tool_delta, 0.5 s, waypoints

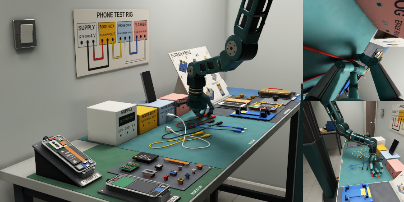R 225 443 1704, 33 71 63, 44 -70 56, 15, tips 0 23 123, 7 4 153, -14 8 155. Base. Camera 454, 0 22 98, 100 1 0

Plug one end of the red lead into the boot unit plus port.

R498518483501500500485t500500500i486492491m516490491 B500500500
